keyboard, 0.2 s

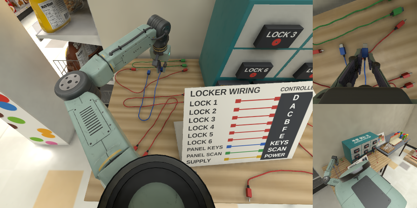R 27 499 607, 8 97 22, 95 0 -32, 16. Base. Head 0 53. Camera 564, 0 80 60, 100 0 0

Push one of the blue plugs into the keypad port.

> d30 r9 s25 e15 x16
